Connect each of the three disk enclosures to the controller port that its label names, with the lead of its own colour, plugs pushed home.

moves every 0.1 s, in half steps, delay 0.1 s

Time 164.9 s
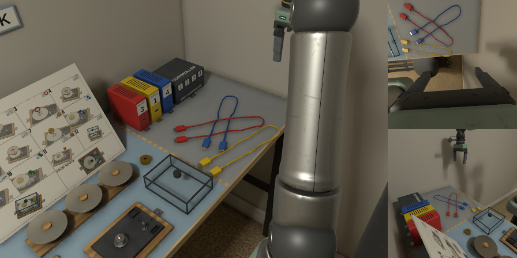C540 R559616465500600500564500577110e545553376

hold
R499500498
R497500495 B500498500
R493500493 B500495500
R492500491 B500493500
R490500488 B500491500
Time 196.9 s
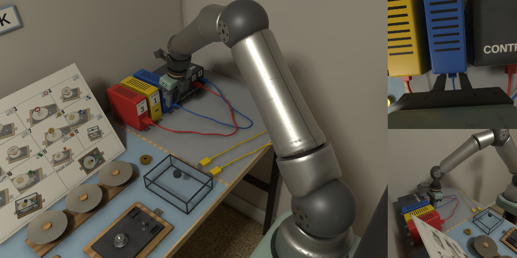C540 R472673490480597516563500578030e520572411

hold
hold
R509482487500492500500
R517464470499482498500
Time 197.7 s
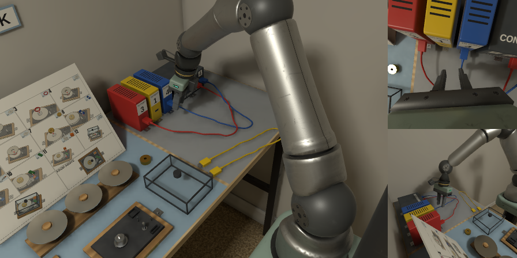C540 R479666475477597509535500594030e529563404

R544498388498434497500
R546500387499434498500
R546502387501432497500
R546506391500434496500
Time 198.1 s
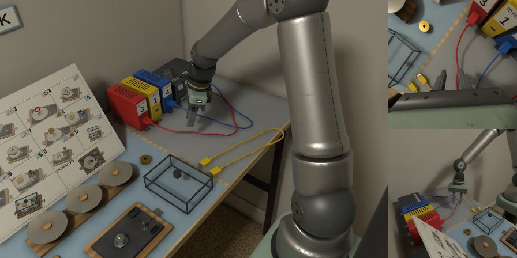C540 R489666450477597497486499599030e540554394

R545512400500440496500
R539516413499448498500
R528514437499462498500
R517510460499476498500
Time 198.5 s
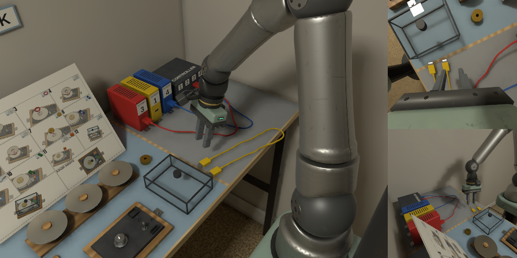C540 R498668430482598489446500584030e546548384

R507506481499488498500
hold
hold
R500500500
hold
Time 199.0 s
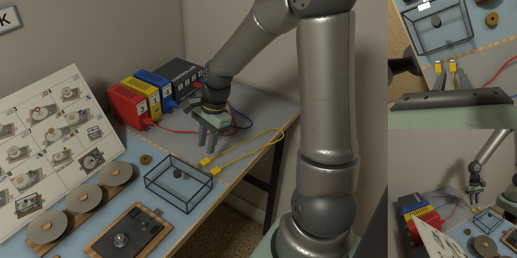C540 R500669426484598487439500580030e546548382

hold
R500520500
R500540500
R500548500
R502546499
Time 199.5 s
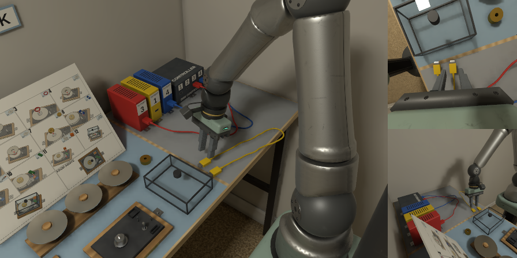C540 R500675426484598487440501580030e545549385

R500538500501502502500e487514525
R500528500
R501516497
R500506500
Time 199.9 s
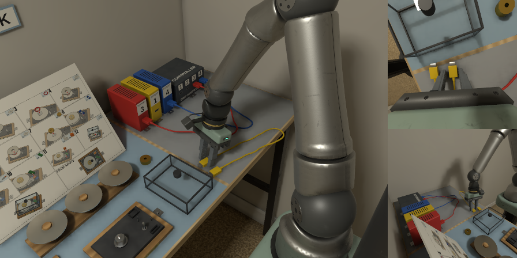C540 R500683426483598487440500580030e543552391

hold
R500500500500500500470
hold
hold
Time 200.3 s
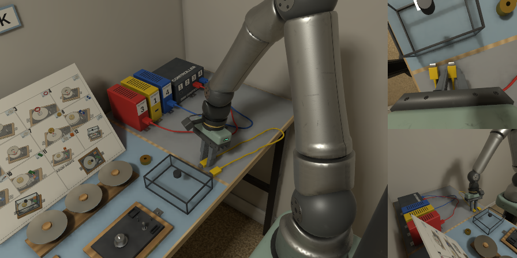C540 R500683426483598488440500580020e543552392

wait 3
R502474503500506500500
R502450511500516500500
R499438539500532500500
R496440574500548500500
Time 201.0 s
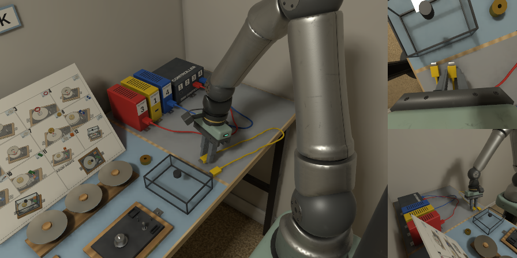C540 R500678427482598489445500584020e544550387

R492460598498556501500
R491482611498556501500
R489496619500556500500
R488500617501556502500
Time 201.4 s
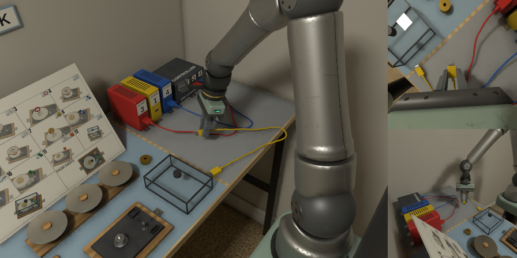C540 R498669447479598495481501598020e543551390

R488502617501556502500
R491502618503556501500
R489502619503556501500
R487506616503554501500
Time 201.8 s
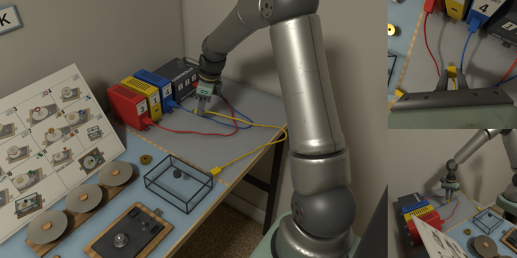C540 R496669473478598505524501597020e538559402

R479514600500548500500
R471522581501540502500
R471524555503526501500
R476520530502514499500
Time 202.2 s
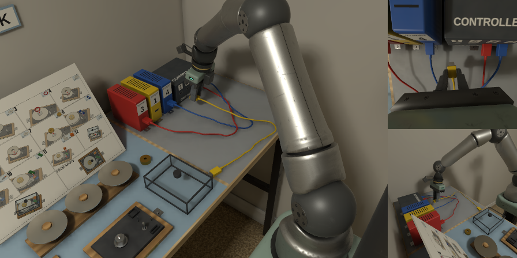C540 R492671495481597512557501582020e529570413

R488510510500506500500
R497504502
hold
hold
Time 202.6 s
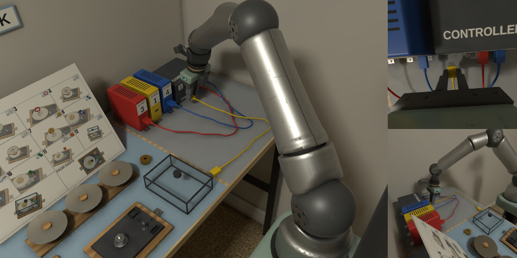C540 R489674499482597514563500578020e526574416

hold
R490500507
R481500515
R481502515502500499500
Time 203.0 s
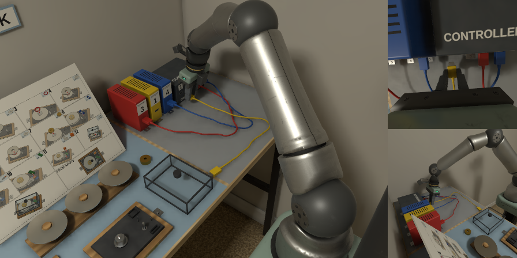C540 R487674500482597514562500578020e526575416

R486500511
R488500510
R489500509
R488500510
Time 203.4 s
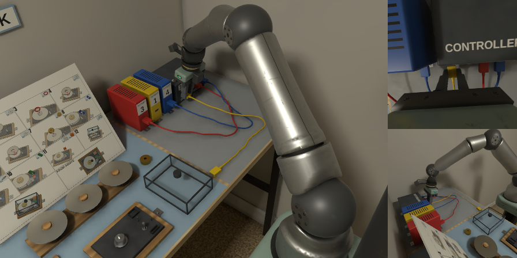C540 R484674502483597514563500578020e523577417

R484502513
R481502515
R478502517
R481502515
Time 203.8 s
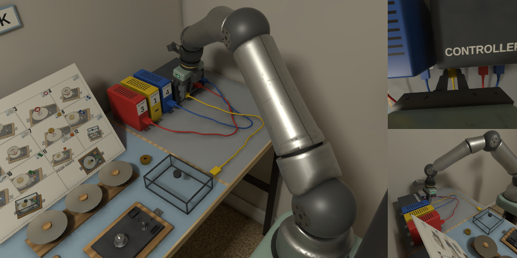C540 R483674503484598513563500578020e522579419

hold
R483502514505500504500
hold
R484502513
R490502507
R497502502505500504510
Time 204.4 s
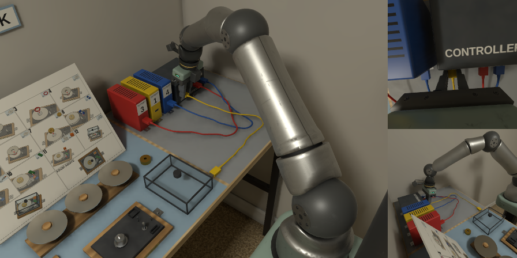C540 R483674503484598513563500578020e522580419

R497502499
hold
hold
hold
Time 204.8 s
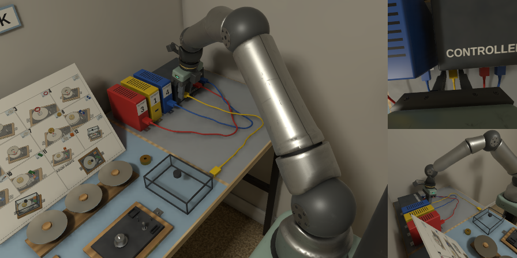C540 R482674503483597514563500578030e522579418

hold
R507476488500494500500
R515456471500484500500
R523460433500466500500
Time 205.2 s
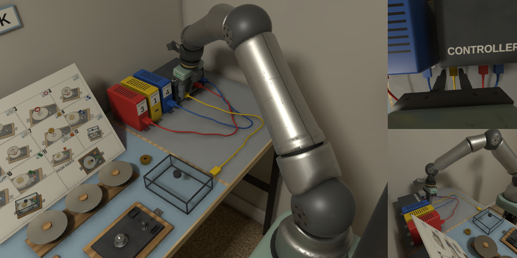C540 R483671501482597514560499580030e523577417

R529478398497448499500
R531488378499440498500
R530496376500438500500
R530498373500436500500
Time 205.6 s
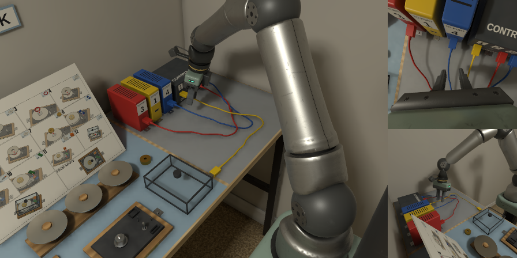C540 R490666479479597507526499597030e533564407

R533498374497436499500
R531498375499438498500
R531500375499438498500
R533502374499438498500
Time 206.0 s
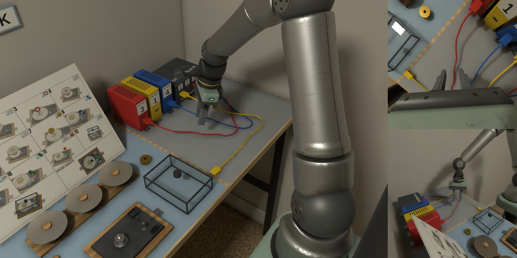C540 R497666452478598496478499598030e542553393

R534508376499438498500
R532512384499442498500
R528514399497448499500
R522514427497462499500
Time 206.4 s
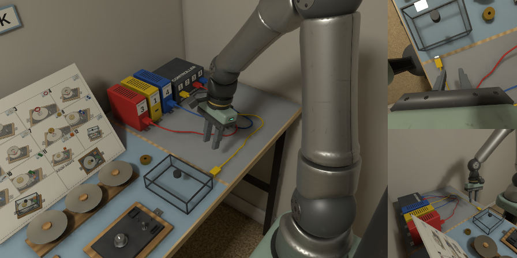C540 R504668426483598488438499578030e547547380

R515510452499476498500
R506506477499488498500
hold
R500500500
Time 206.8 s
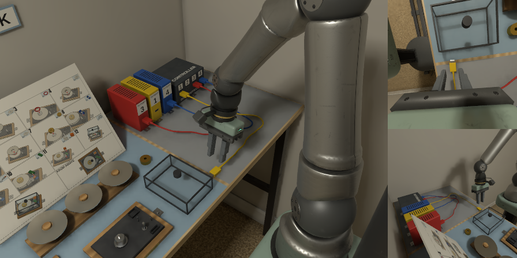C540 R507670417486598485426500567030e548545374

hold
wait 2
R500520500
R499540498
R499548498
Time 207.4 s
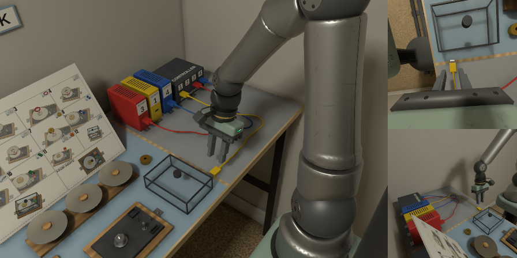C540 R507671417486598484426500568030e547546376

R501546497
R500538500
R500528500
R500516500
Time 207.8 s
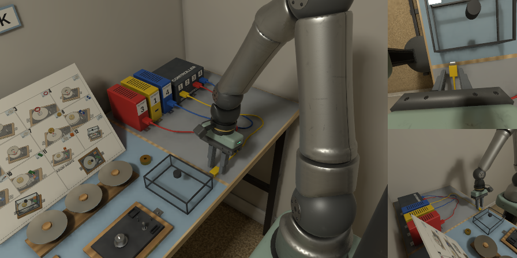C540 R506681416486598484426501568030e546549385

hold
hold
R500500500501500502470
R500500500
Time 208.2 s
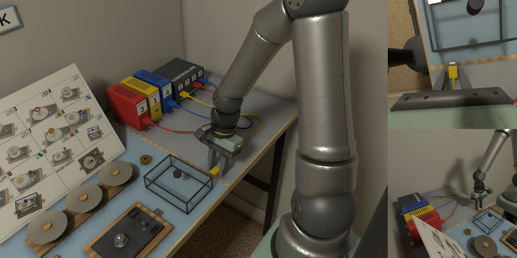C540 R506683416486598484426500568030e546550387

hold
hold
hold
hold
R501476502500508500500
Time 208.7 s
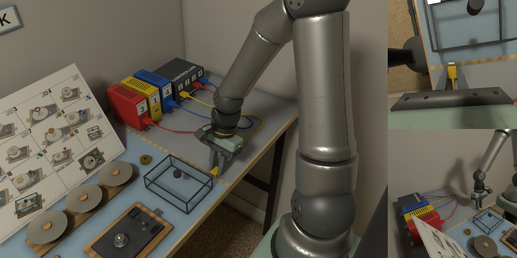C540 R506683416485598485426500568020e546550387

R499450510500518500500
R486438530500536500500
R469442556498552501500
R455460574498560501500
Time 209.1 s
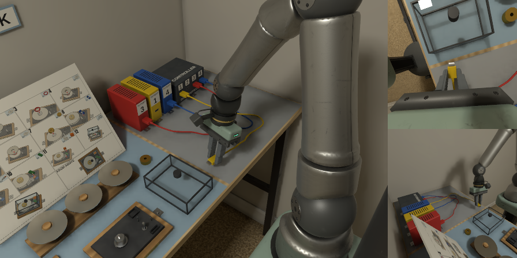C540 R504672421483598488442500581020e547547379

R446480585498564501500
R440496591500566500500
R439500594501566502500
R439500594501564502500
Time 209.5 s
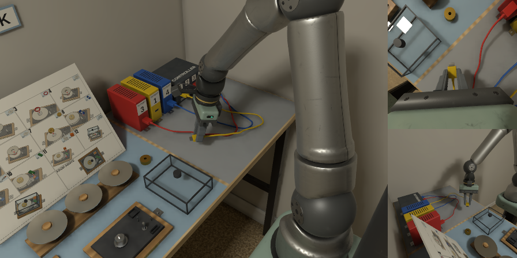C540 R492668440478598497487500599020e543549385

R441502593501564502500
R439504594501566502500
R439506594503564501500
R443514582502556499500
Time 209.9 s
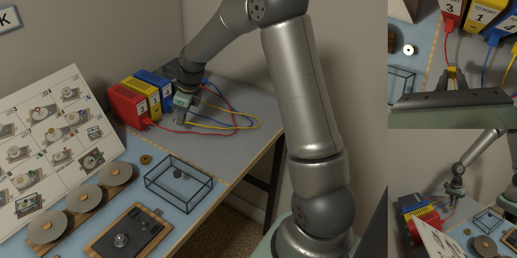C540 R479669461479597508535501594020e532556395

R448520567500546500500
R460522545501530502500
R476520525503516501500
R489512509503508501500
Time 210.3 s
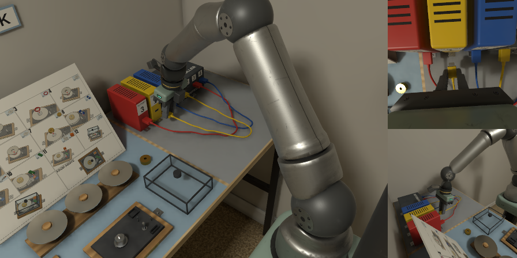C540 R469673473482597514561500579020e520565401

R497504502
hold
hold
hold
R491500508
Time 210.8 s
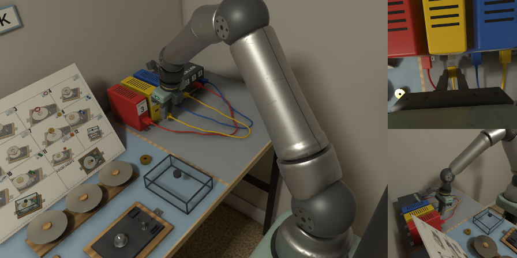C540 R468674474482597515563499578020e518566402

R481500515
R481502515497500499500
R486500511
R488500510500500500500
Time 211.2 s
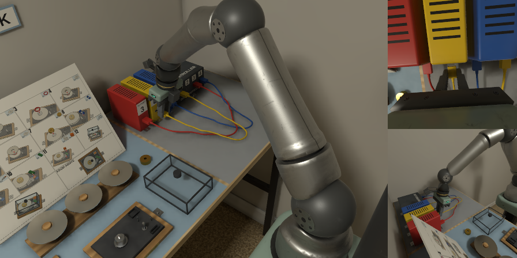C540 R465674476482597514562500578020e516568404

R488500508
R486500511
R483502514
R482502516
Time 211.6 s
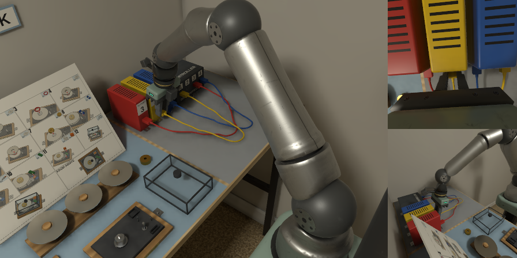C540 R464674478483598513562500578020e515570405

R479502519
R483502514
hold
R484502515
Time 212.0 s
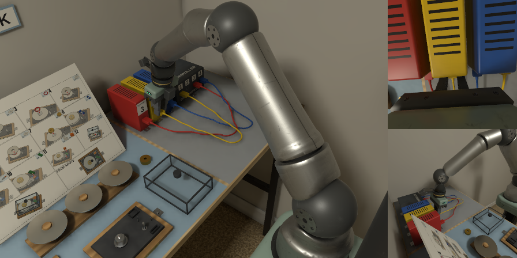C540 R463674478484598512563501578020e514571406

hold
R485502514
R491502508
R498502504505498504510
R498502501
hold
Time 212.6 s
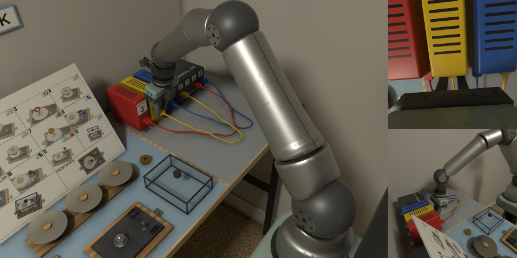C540 R463674479483598513563500578021e514571405

R500500500
hold
hold
hold
R505474497
